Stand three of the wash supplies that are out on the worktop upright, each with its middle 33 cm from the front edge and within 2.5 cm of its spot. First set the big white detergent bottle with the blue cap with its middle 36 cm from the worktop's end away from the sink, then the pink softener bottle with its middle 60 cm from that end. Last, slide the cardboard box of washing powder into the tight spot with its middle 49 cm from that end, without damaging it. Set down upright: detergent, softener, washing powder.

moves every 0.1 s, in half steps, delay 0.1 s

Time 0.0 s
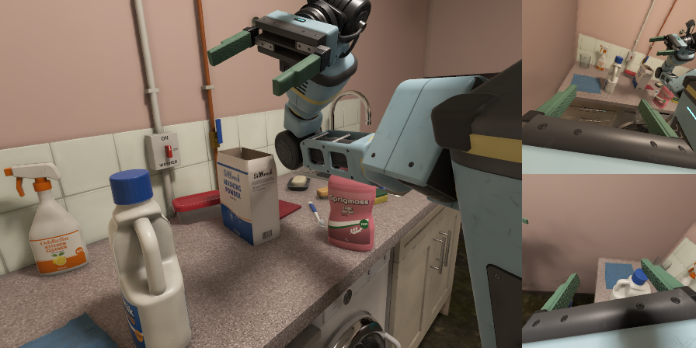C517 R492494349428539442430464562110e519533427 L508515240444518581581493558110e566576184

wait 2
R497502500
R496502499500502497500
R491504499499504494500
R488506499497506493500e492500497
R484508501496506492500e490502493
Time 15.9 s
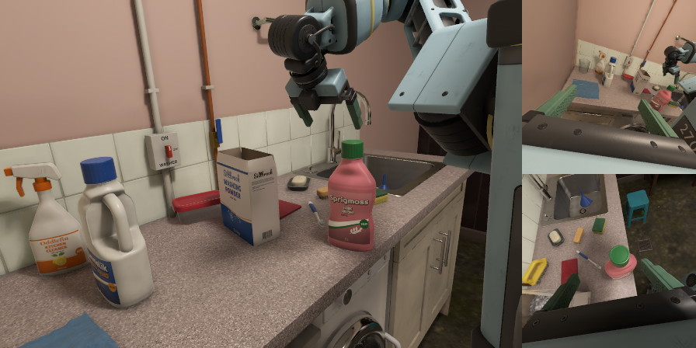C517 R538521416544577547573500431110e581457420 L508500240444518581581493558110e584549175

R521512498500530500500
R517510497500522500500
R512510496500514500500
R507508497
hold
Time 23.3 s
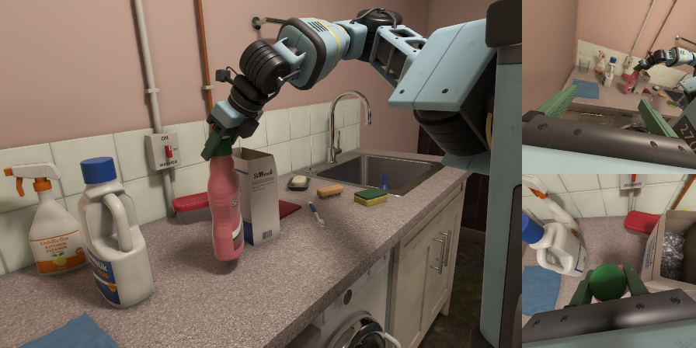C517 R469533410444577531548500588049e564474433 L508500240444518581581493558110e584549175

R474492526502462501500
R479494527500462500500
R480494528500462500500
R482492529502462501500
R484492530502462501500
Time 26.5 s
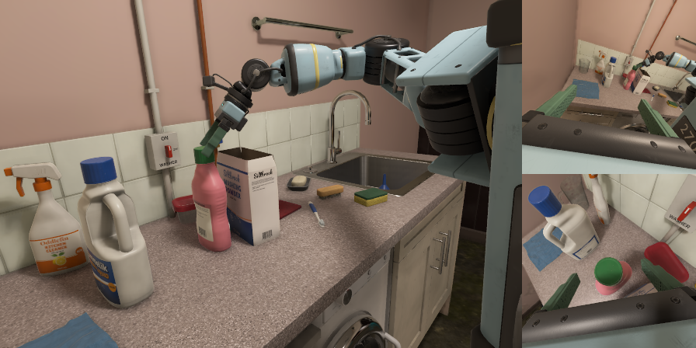C517 R461532431437577486478500598110e574488438 L508500240444518581581493558110e584549175

R526456526500524493500
R521468525500532493500e513464485
R520478524500536493500
R520488524499536492500
R521494522499536492500
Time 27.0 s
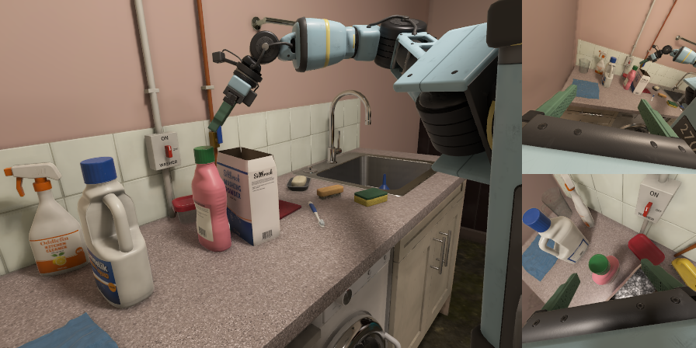C517 R469521438440580502503500600110e579478434 L508500240444518581581493558110e584549175

R523500516499536492500
R525508513497536490500
R526512511497536490500e498480489
R527518510497536490500e500496497
R529522508496536492500e498494496
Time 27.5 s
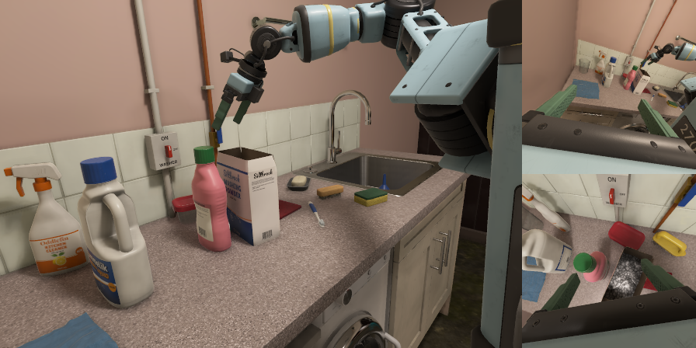C517 R475521442452585519537500593110e579468429 L508500240444518581581493558110e584549175

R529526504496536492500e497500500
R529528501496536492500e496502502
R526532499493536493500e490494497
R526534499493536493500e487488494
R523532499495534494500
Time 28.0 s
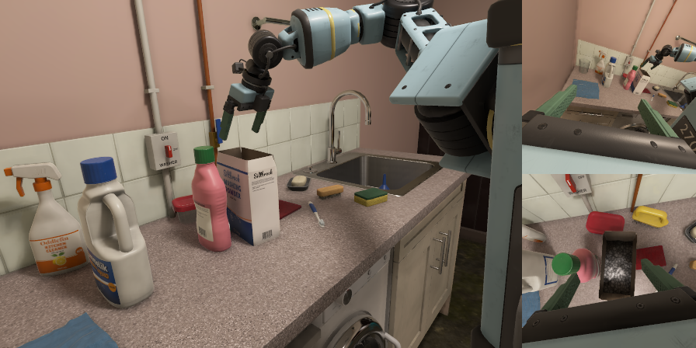C517 R483529443467590530567500575110e578468428 L508500240444518581581493558110e584549175

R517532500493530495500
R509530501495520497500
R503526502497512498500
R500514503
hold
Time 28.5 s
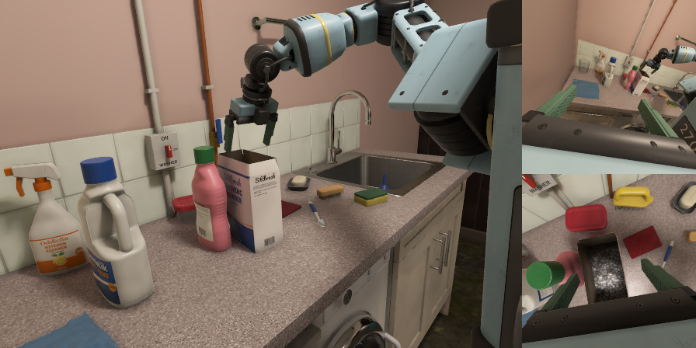C517 R487537443478592532582500557110e574466428 L508500240444518581581493558110e584549175

hold
R501500491
R504500481
R508500469
R509500460
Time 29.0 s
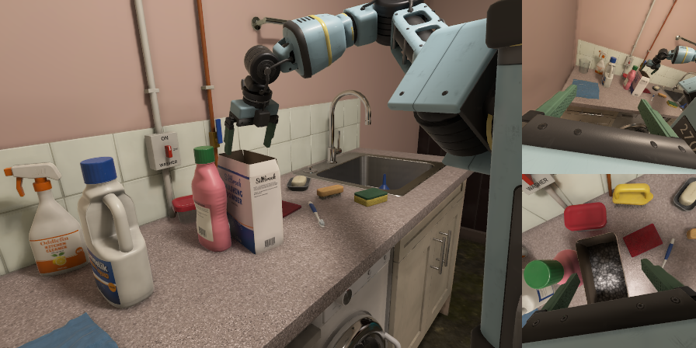C517 R487538442478592532583500556110e574466428 L508500240444518581581493558110e584549175

R507500466
R506500477500502500500
R503500490
R501500496
hold
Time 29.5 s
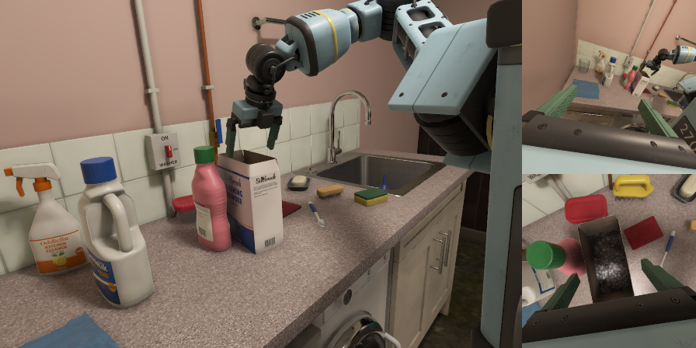C517 R489538434478592533583500556110e575464426 L508500240444518581581493558110e584549175

hold
R497510500500500500495
R496520499
R492532501
R489538505500498500500
R490542510
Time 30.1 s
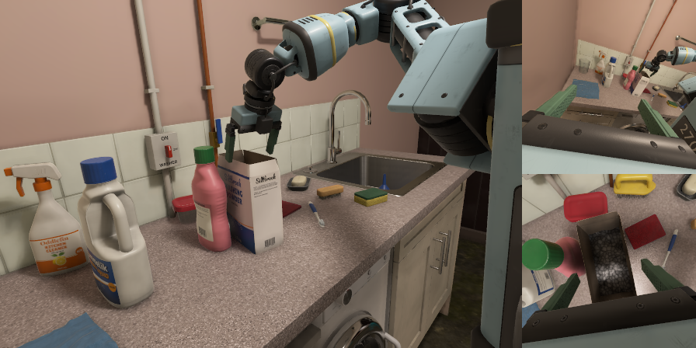C517 R488542434478592532583500556110e572465427 L508500240444518581581493558110e584549175

R491542513
R491540513
R491538513
R493528510
R495518507
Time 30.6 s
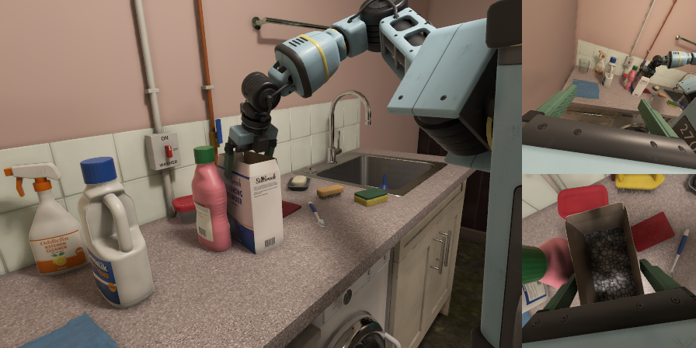C517 R486553437478592532582500557105e567469430 L508500240444518581581493558110e584549175

R498508503
R500504500
hold
R500500500
R500500500500500500494
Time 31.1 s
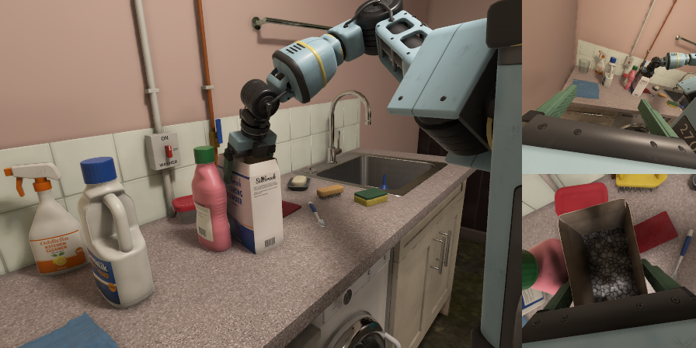C517 R485556438478592532583500556105e566470430 L508500240444518581581493558110e584549175

hold
hold
R500500500500500500494
hold
R500500500500500500494
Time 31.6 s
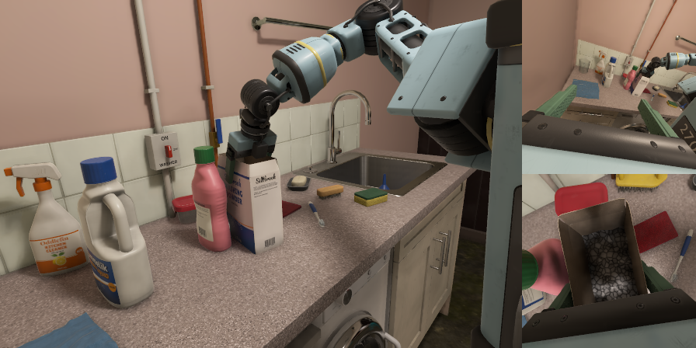C517 R485556438478592532583500556093e566470430 L508500240444518581581493558110e584549175

hold
hold
R500498500500500500494
hold
hold
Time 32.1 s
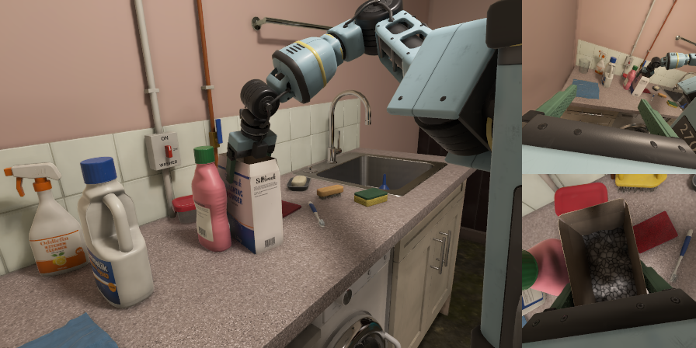C517 R485556438478592532583500556090e566470430 L508500240444518581581493558110e584549175

R500492500
R500482500
R500464500
R498450499
R502450497
R502464497
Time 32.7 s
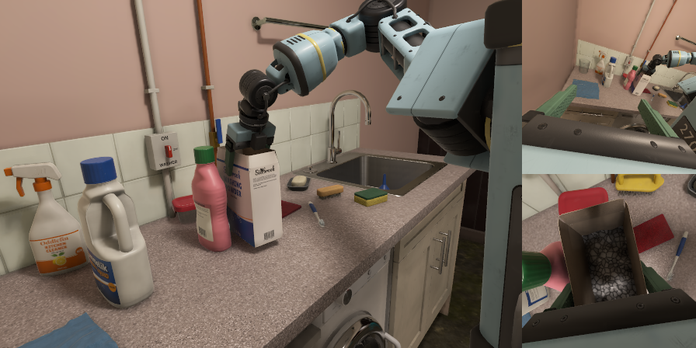C517 R485549438479592532583500556090e567468429 L508499241444518581581493558110e584549175

R501480498
hold
hold
hold
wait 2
R509492491
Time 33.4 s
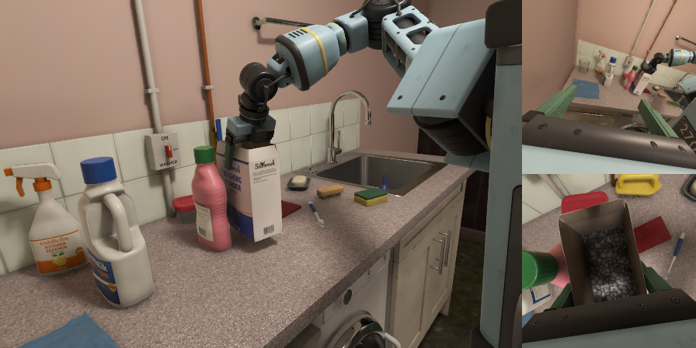C517 R485547438478592532583500556090e569467429 L508500241444518581581493558110e584549175

R518492481
R535492464
R547492448500498500500e533488492
R555494433500496500500e542504500
R553496425500494500500e540518506
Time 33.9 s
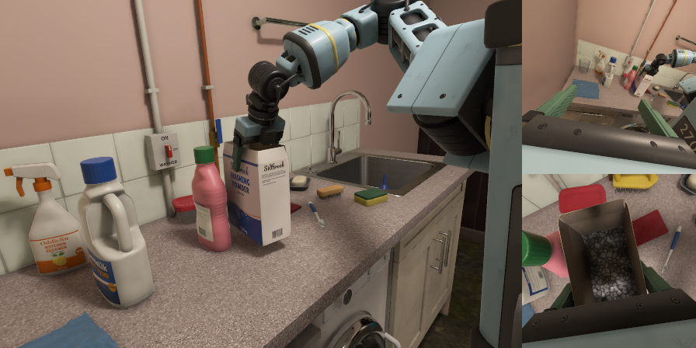C517 R492547431478592532582500557090e574465427 L508500241444519581581493558110e584549175

R540496416500494500500e523532516
R525494410498492499500e497528515
R499494408497492500500e462520512
R475496411500492500500e428518512
R452496419500492500500
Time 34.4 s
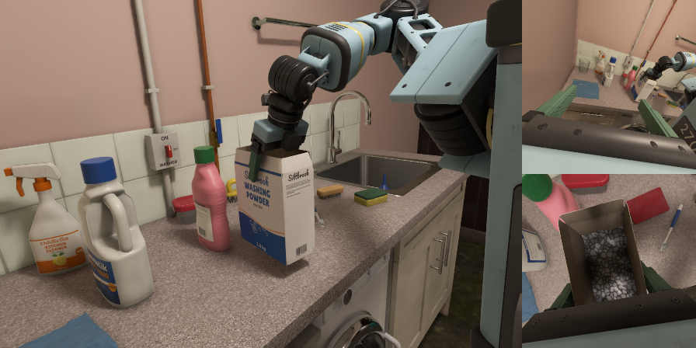C517 R500546409476592531579499561090e575471431 L508500241444518581581493558110e584549175

R437496430499492502504
R423496443499492502500e393542505
R419498452499492502500e396550498
R418498464499492502500
R421498473
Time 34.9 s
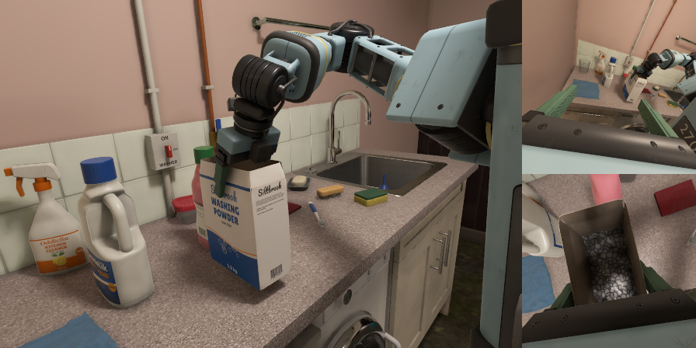C517 R482547392474592530575499567089e546481432 L508499241444518580581493558110e584549175

R425494488499496502500
R430496505
R434494517
R440494526
R446492535
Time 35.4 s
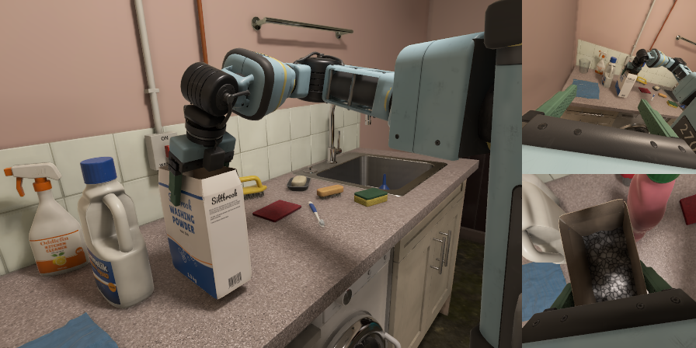C517 R462549391474592528573499569089e531495430 L508500241444519580581493558110e584549175

R448492542
R450492546
R453492545
R454492544
R457494540
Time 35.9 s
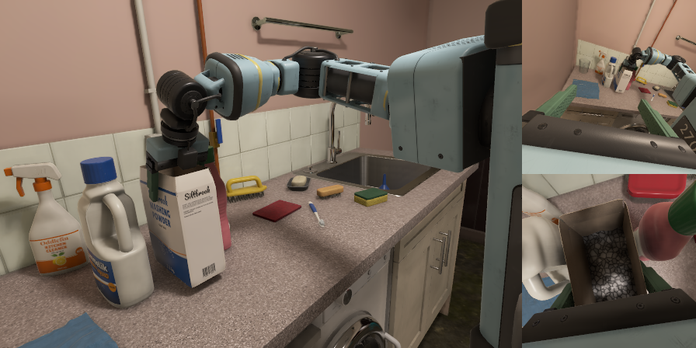C517 R448551403474592528572500569089e528492428 L508500241444519581581493558110e584549175

R467502533
R479510519
R490514507
R498512499
R502504497
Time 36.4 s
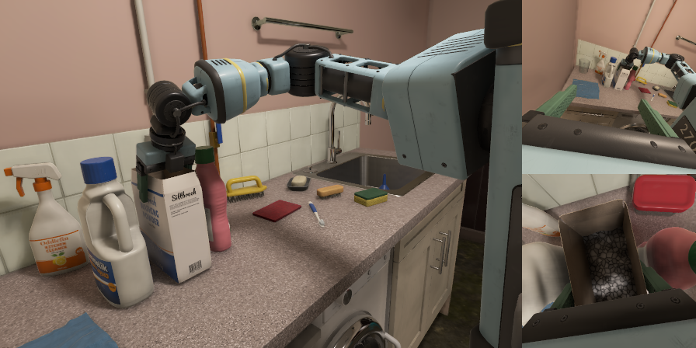C517 R439555412473592528573500569089e524491425 L508500241444519581581493558110e584549175

hold
hold
hold
hold
R499508502498500499517
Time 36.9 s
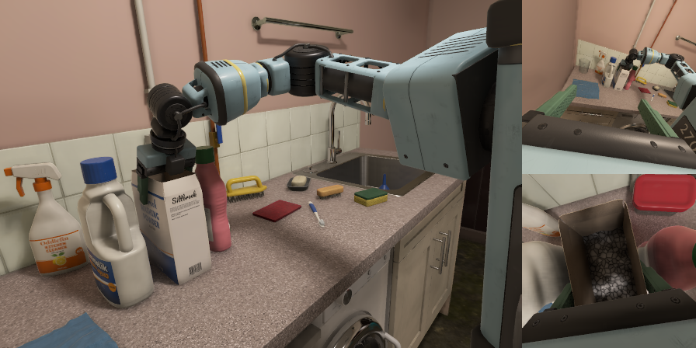C517 R440555411473592529573500569089e524491425 L508500240444518581581493558110e584549175

hold
hold
hold
hold
hold
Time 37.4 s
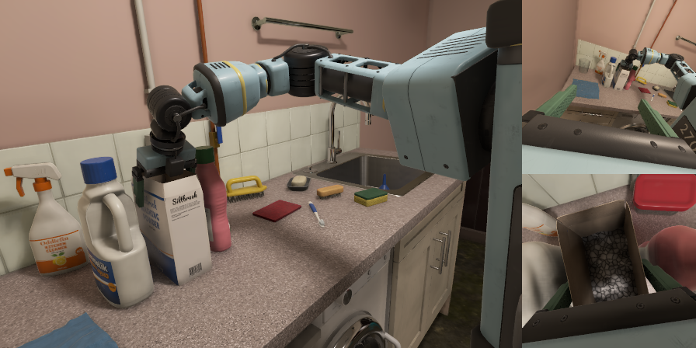C517 R439556411473592528573500569106e524491425 L508500240444518581581493558110e584549175

R501496498
R501484498
R500466500
R502442501
R507426497
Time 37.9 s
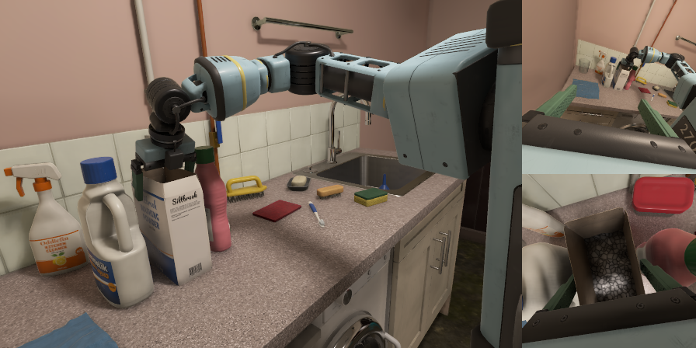C517 R440551411473592528573500569106e524490425 L508500240444518581581493558110e584549175

R520420492
R534426487
R547440482
R546456481e522516518
R534472487500500500500e514514512
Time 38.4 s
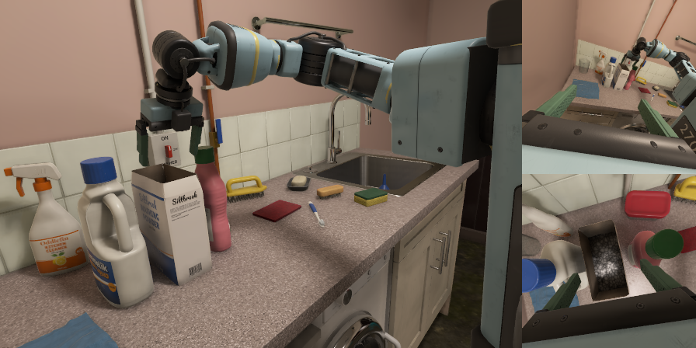C517 R448532408473592528572500569106e530486427 L508500240444518581581493558110e584549175

R519484494
hold
hold
hold
hold
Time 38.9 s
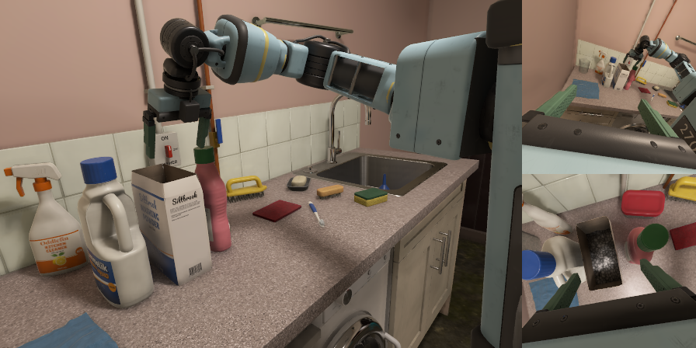C517 R451529407473592528572500569106e532488429 L508500240444518581581493558110e584549175

hold
hold
hold
hold
hold
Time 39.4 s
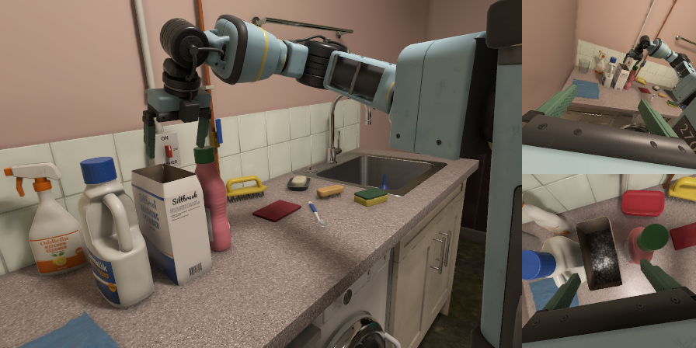C517 R451529407473592528572500569106e532488429 L508500240444518581581493558110e584549175

done
